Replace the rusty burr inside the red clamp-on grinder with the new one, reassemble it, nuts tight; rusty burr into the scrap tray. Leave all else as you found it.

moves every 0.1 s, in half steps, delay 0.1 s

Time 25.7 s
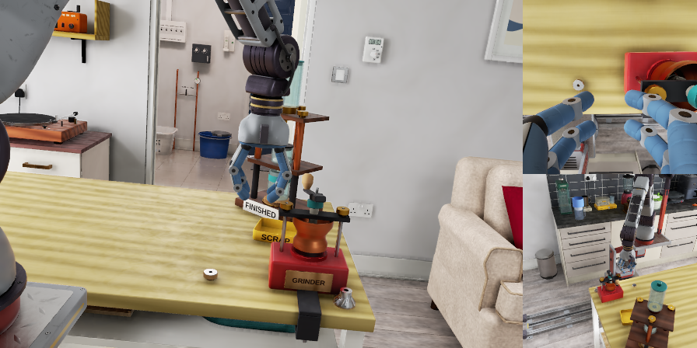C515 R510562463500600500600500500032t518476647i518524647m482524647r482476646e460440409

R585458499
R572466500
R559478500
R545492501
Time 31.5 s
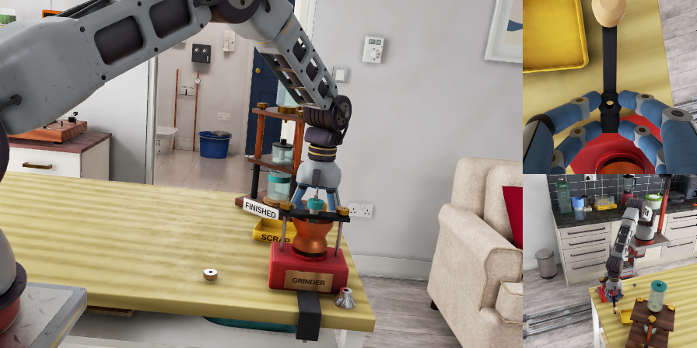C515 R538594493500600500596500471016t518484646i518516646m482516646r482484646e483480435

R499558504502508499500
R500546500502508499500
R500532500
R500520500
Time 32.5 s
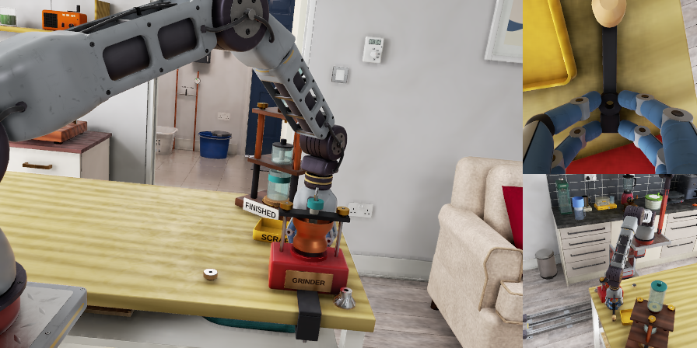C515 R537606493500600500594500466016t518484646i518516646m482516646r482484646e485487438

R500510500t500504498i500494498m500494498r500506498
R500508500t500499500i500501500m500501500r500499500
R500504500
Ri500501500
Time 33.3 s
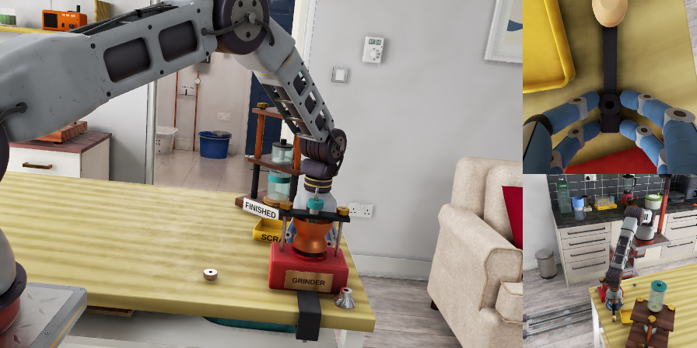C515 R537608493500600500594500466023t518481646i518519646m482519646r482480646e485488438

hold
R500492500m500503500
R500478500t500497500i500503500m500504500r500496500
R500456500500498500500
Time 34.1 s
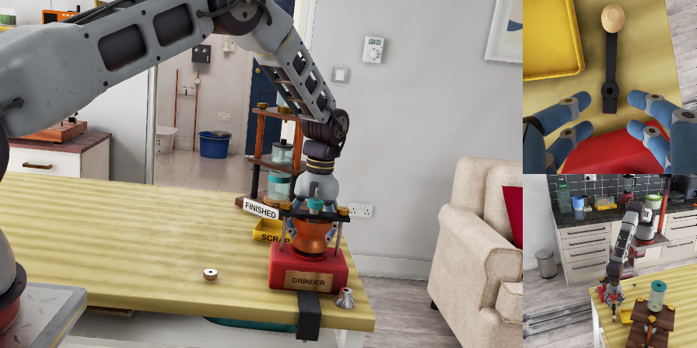C515 R537592493500600500596500473038t518473646i518527646m482527646r482473646e482476434

R498386477498478501500
R497388467500476500500
R497390456500476500500
R496400446498476501500
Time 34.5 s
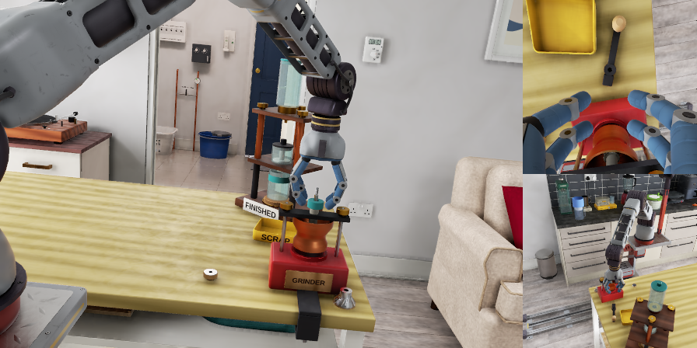C515 R537571489500600500599500486039t518473646i518527646m482527646r482472646e478465428

R494414436498476501500
R495430432498474501500
R495448432500474500500
R495472440500476500500
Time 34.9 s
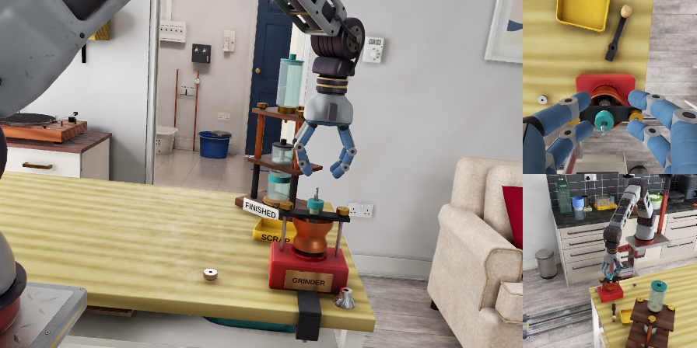C515 R536553476500600500600500504039t518473646i518527646m482527646r482472646e472452417

R497492450498478501500
R498520460498478501500
R497542469498478501500
R498560477500482500500
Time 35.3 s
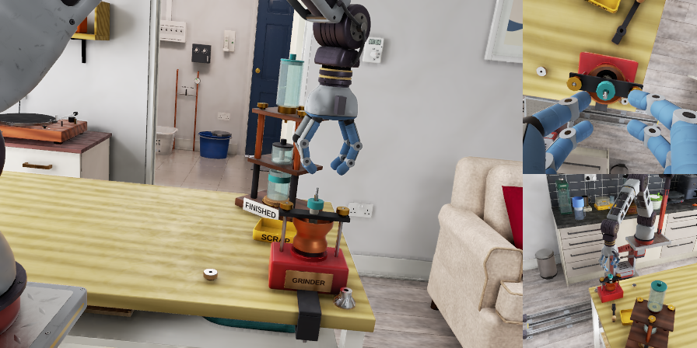C515 R535552464500600500597500523039t518473646i518527646m482527646r482472646e470446410

R500570489500484500500
R501564496500488500500
R500548500
R500530500t500503500i500497500m500497500r500502500
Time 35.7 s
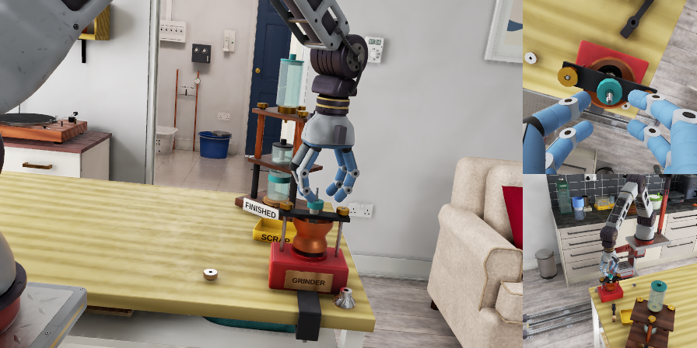C515 R535565462500600500594500533039t518473646i518527646m482527646r482472646e474450412

R500520500t500506500i500494500m500494500r500506500
R500512500t500509500i500490500m500491500r500509500
Rt500511500i500489500m500489500r500511500
Rt500507500i500492500m500490500r500511500
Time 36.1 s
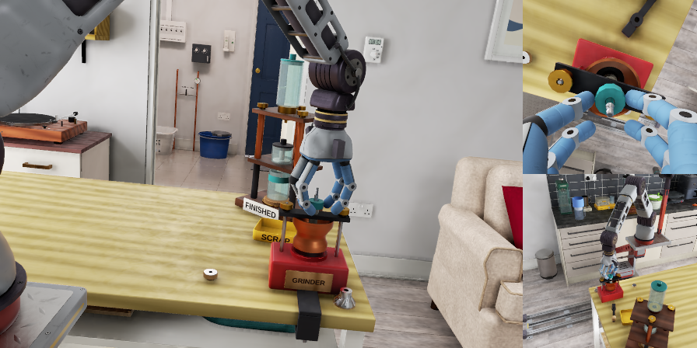C515 R535569462500600500594500533027t518479646i518522647m482521646r482478646e475451413

Rt500502499i500495498m500498499r500501499
R500502500t500506497i500489495m500495497r500504497
Rt500510495i500483493m500491495r500508495
Rr500510496
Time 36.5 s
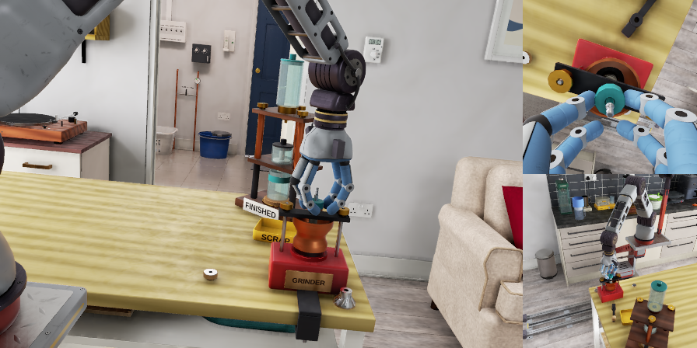C515 R535569462500600500594500533025t518479647i518521646m482514645r482485644e475451413

Rt500513495i500482494m500491497r500509497
Rt500513496r500505499
hold
hold
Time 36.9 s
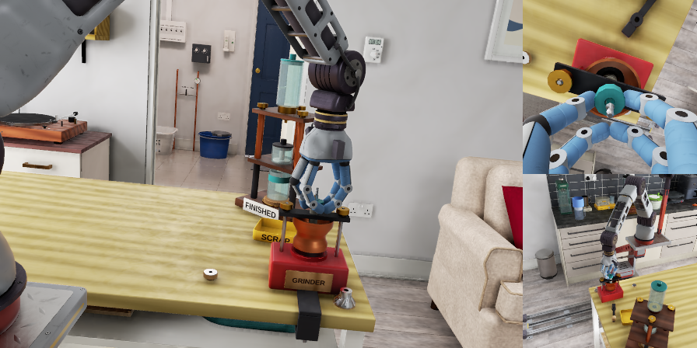C515 R535569462500600500594500533024t518480646i518521646m482506642r482493642e475451413

R500486500
R500472500
R500450500
R498438501
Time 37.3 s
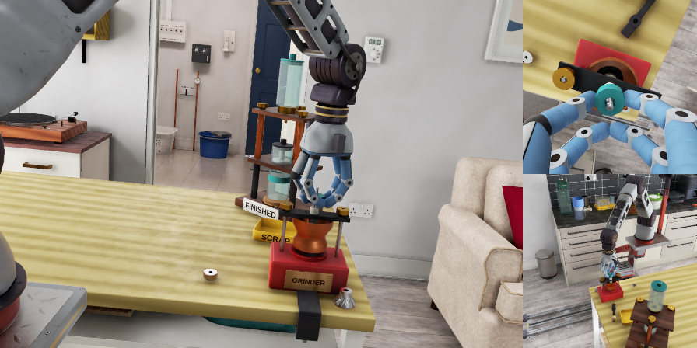C515 R535563462500600500594500533024t518480646i518521646m482506642r482493642e473449411

R495432504
R493438509500504500500
R487454517500506500500
R481472524500506500500
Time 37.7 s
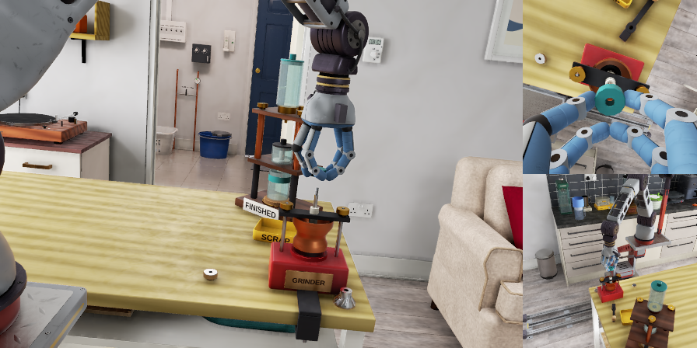C515 R533551464500600500595500531024t518480646i518521646m482506642r482493642e468445409

R473496537500506500500
R464512547500506500500
R459528557500506500500
R456534561500506500500
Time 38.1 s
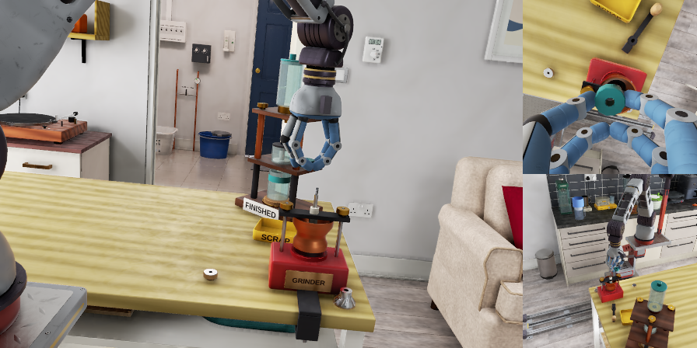C515 R526552473500600500596500527024t518480646i518521646m482506642r482493642e466446414

R455540563501508502500
R453540564501508502500
R452540562500508500500
R452538562500508500500
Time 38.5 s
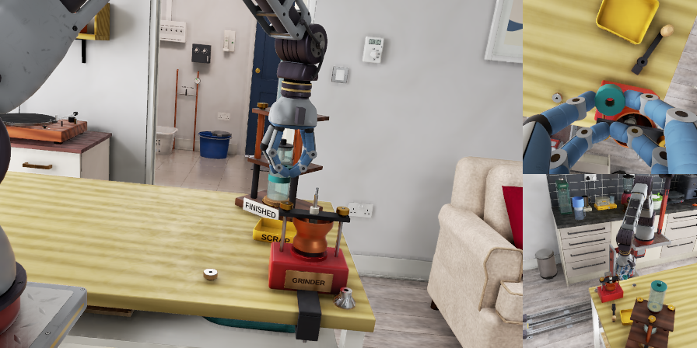C515 R517560486500600500598500521024t518480646i518521646m482506642r482493642e464451422

R455538563502508499500
R455540563502508499500
R453538564500508500500
R452538562501508502500
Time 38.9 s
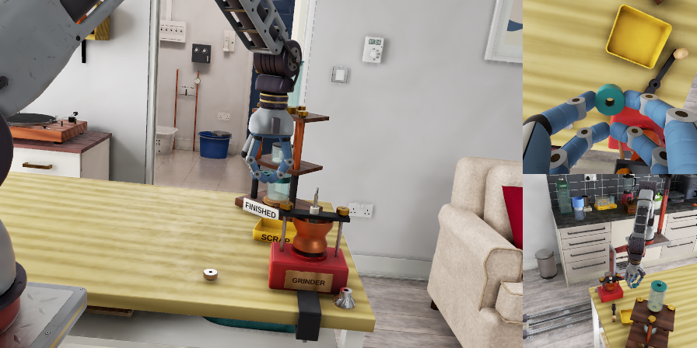C515 R507568499500600499599500516024t518480646i518521646m482506642r482493642e462457432

R455538563501508502500
R454538561502508499500
R455542563502508499500
R454542561502508499500
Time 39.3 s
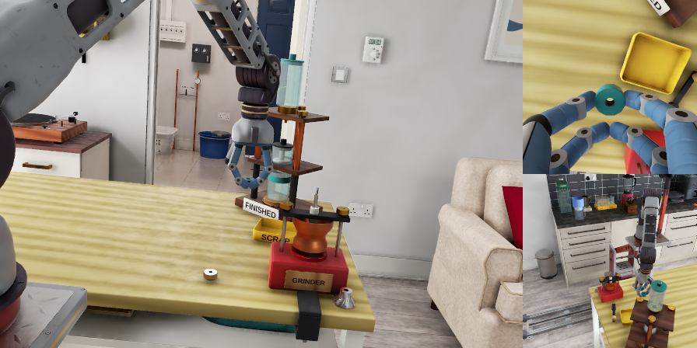C515 R499576511500600500599500511024t518480646i518521646m482506642r482493642e459463439

R457550558500508500500
R461556552500506500500
R467564544501506502500
R472570535503506501500
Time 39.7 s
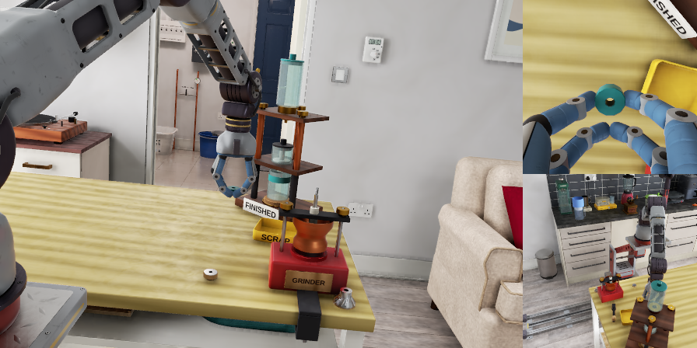C515 R489588523500600499600500505024t518480646i518521646m482506642r482493642e456475450

R482572526502506499500
R487570517500506500500
R493558511500506500500
R498546505
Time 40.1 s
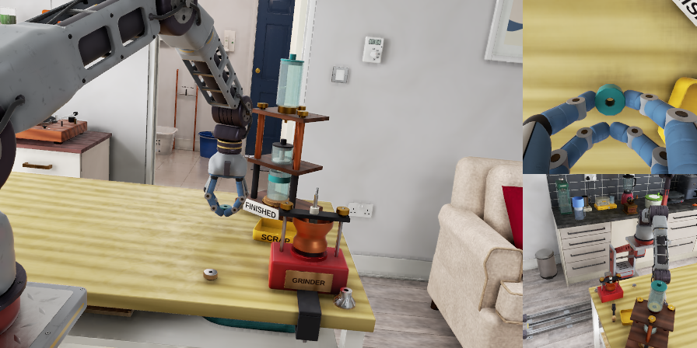C515 R486602527500600499600500500024t518480646i518521646m482506642r482493642e456485456

R500530500502502499500
R500518500
hold
hold
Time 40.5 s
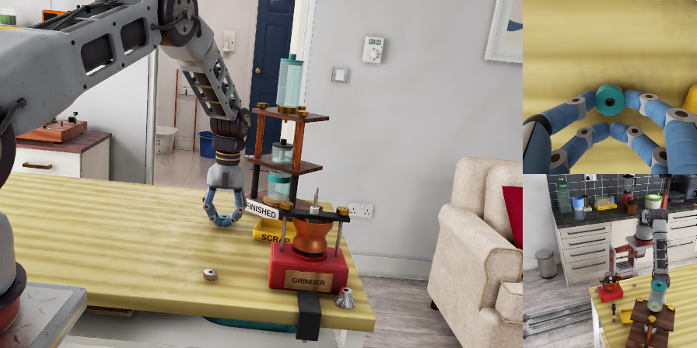C515 R486607528500600500600500499024t518480646i518521646m482506642r482493642e456488457

hold
R500506500t500509497i500486496m500498499r500502499
R500510500t500503499i500495499m500499500r500501500
R500508500t500499500i500501500m500501500r500499500
hold
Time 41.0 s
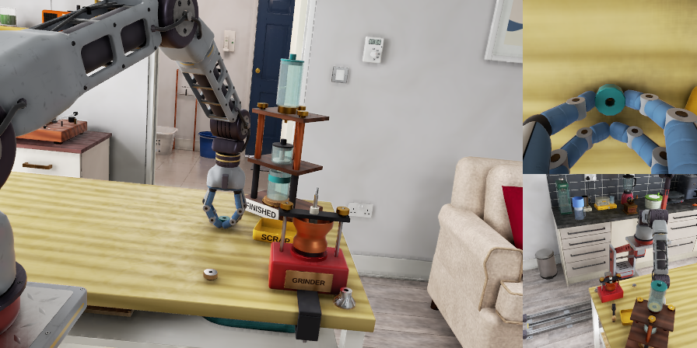C515 R486608527500600500600500499026t518480647i518521647m482506642r482493642e456489457

Rt500499500i500501500m500501500r500499500
Rm500501500r500499500
Rt500497500i500503500m500503500r500497500
Rt500493500i500507500m500511502r500489502
R500488500t500492499i500508499m500516503r500485503
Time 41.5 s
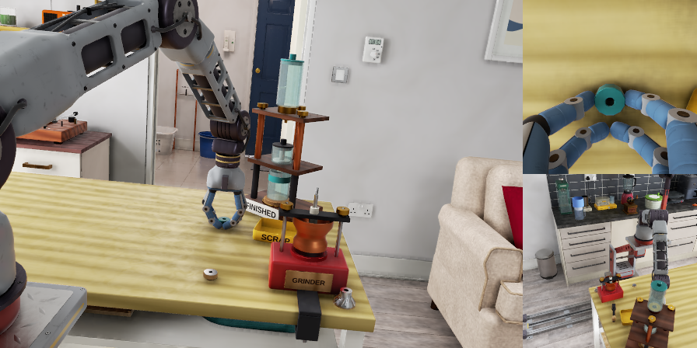C515 R486608527500600500600500499031t518477647i518524647m482509642r482490642e456489457

R500474500t500496500i500505500m500515504r500486504
R501450497500494500500t500500499i500501500m500511503r500490503
R504430494498486501500t500501500m500504501r500497501
R513408489500480500500t500503500i500495500
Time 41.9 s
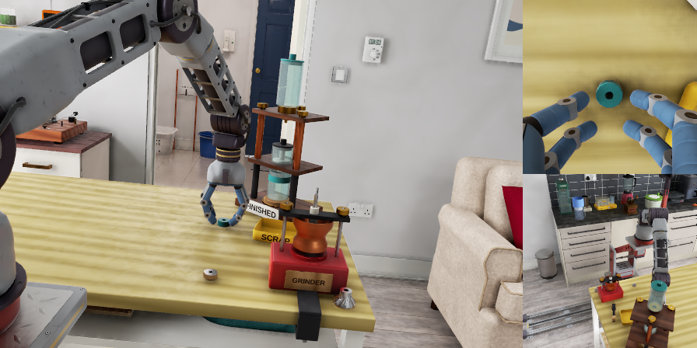C515 R486603527500600500600500501042t518471646i518530647m482524646r482476646e456485456

R520400480500476500500t500501500i500497499m500497499r500503499
R533398467500474500500t500505499i500492498m500492498r500508498
R544406457498472501500t500501500i500498500m500500501r500500501
R559420445498470501500t500502500i500498500m500499500r500501500
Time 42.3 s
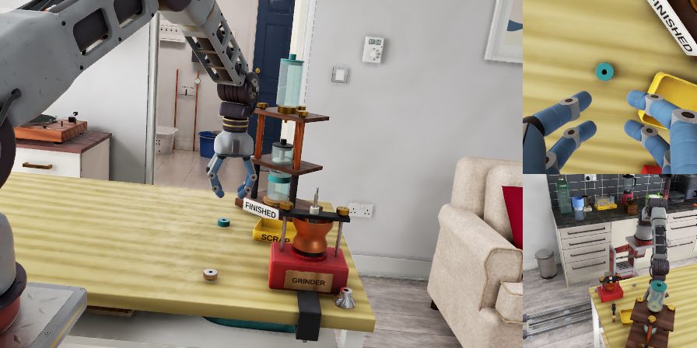C515 R491583523500600501598500517036t518474646i518525646m482522645r482478645e456472448

R566434436500468500500t500505499i500492499m500494499r500506499
R576450428499468498500t500500501i500501501m500503501r500497501
R579460425497466499500
R582468422497466499500
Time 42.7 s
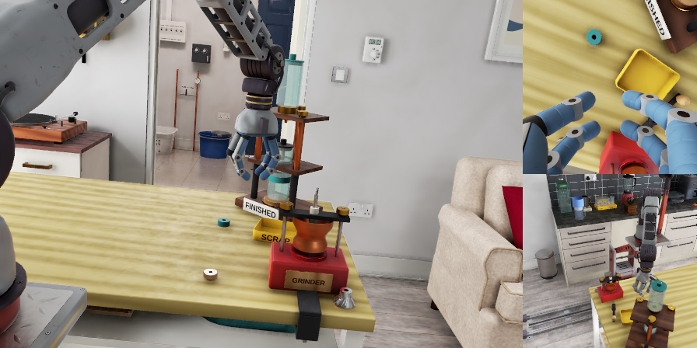C515 R506568509500600501591500542028t518477646i518521646m482520646r482480646e462461435

R582470422498464501500t500499500i500502500r500497500
R582472422500464500500m500501500
R582472422500464500500
R582470420499466498500
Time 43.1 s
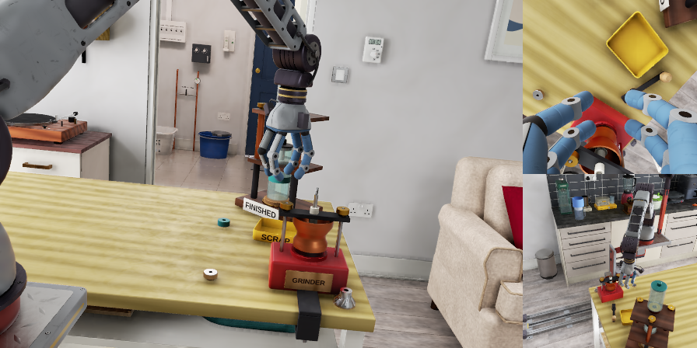C515 R521562494500600500579500561033t518475647i518524647m482524647r482476647e468457428

R582472422497466499500
R577472425497466499500
R573476431498468501500
R562488442500468500500
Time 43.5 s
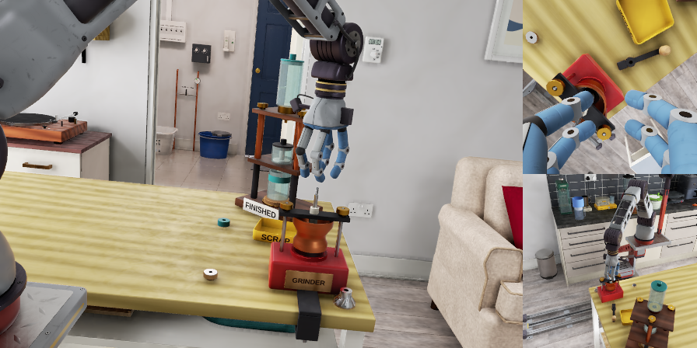C515 R539555476500600500560500580033t518475647i518524646m482525647r482475646e476454417

R552500449500470500500
R540518462499472498500
R530532472499474498500
R518542485497476499500
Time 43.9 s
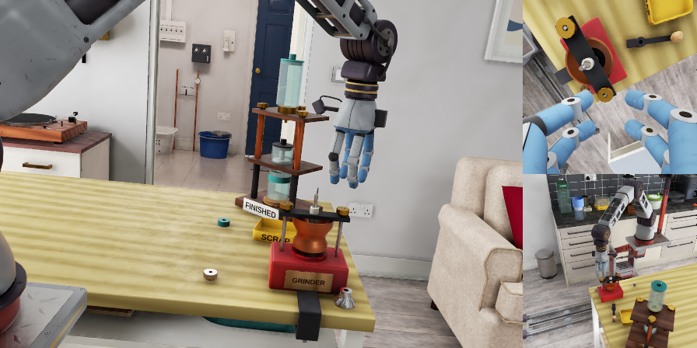C515 R550557467500600500541500591033t518475647i518524646m482525647r482475646e481456413

R508542493500480500500
R503532497500486500500
R501518497
hold
